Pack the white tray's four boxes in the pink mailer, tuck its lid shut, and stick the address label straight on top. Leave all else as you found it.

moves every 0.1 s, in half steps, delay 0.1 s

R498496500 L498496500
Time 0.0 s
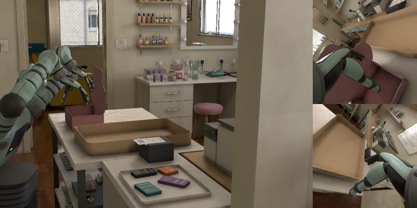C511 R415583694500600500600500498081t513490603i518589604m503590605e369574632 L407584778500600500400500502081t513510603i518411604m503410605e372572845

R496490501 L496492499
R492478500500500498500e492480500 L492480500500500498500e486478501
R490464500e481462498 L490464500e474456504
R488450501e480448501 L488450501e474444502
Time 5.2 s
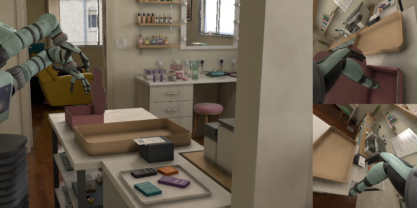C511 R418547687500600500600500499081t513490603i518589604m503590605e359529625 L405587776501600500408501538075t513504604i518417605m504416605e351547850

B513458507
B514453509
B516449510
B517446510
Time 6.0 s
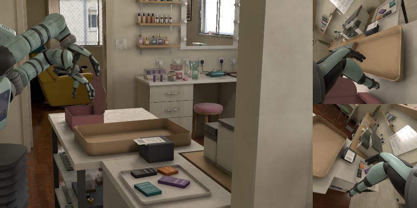C511 R434547651500600500600500504081t513490603i518589604m503590605e377529588 L416587740501600500406501533075t513504604i518417605m504416605e357547812

B520433512
B521432513
B521433513
B521433512
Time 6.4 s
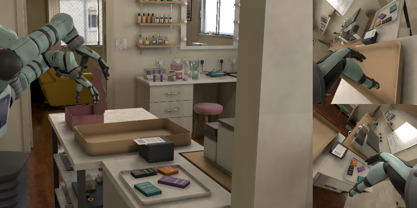C511 R446547626500600500600500508081t513490603i518589604m503590605e391529561 L424586714501600500404501530075t513504604i518417605m504416605e363547785

B520434512
B520437512
B519439511
B518441510
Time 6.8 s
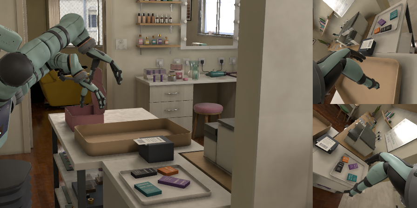C511 R459547602500600500599500512081t513490603i518589604m503590605e407529536 L434586689501600500403501526075t513504604i518417605m504416605e370547758

B517446510
B515450509
B514454508
B513459508
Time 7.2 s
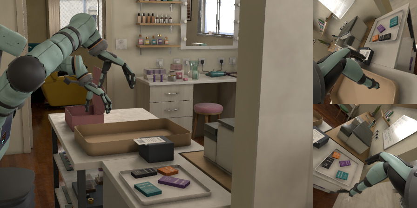C511 R470547583500600500599500515081t513490603i518589604m503590605e420529514 L443586668501600500403501523075t513504604i518417605m504416605e377547736

B511464507
B509470505
B507476504
B505482504
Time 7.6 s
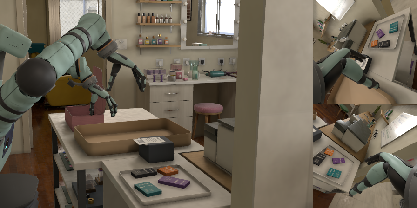C511 R478547570500600500599500517081t513490603i518589604m503590605e430529501 L449586655501600500402501521075t513504604i518417605m504416605e382547721

B503489503
B502495501
B506495500
B517489501
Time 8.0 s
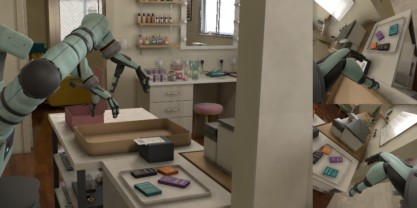C511 R481547566500600500598500518081t513490603i518589604m503590605e433529496 L451586651501600500402501520075t513504604i518417605m504416605e383547716

B529481503
L514502490 B538475504
B542473505
B541473504
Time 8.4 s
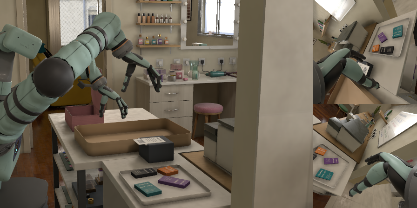C511 R493546562501600500598500519081t513490603i518589604m503590605e447529491 L462586647501600500402501519075t513505604i518417605m504416605e396547711

B535477503
B524485503
B511493502
hold
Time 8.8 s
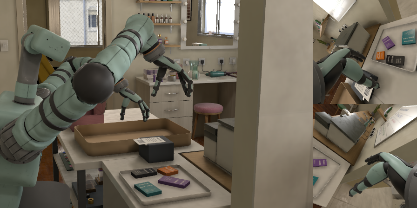C511 R513548555500600500598500520081t513490603i518589604m503590605e464529485 L481587640500600500402500518075t513504604i518417605m504416605e410547704

hold
hold
hold
hold
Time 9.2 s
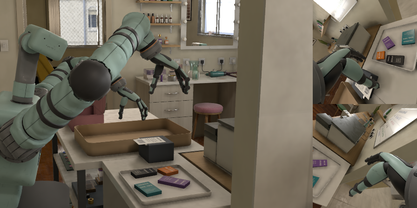C511 R510546557501600500598499520081t513490603i518589604m503590605e465529485 L479586641501600500402501518075t513505604i518417605m504416605e410547704

hold
hold
hold
hold
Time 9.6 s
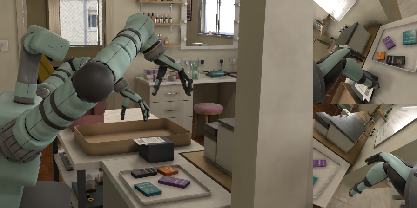C511 R511547556500600500598500520081t513490603i518589604m503590605e465529485 L480587641501600500402501518075t513505604i518417605m504416605e411547704

hold
R500500502502500501500
R498502509507500502500
R495506520514500507500
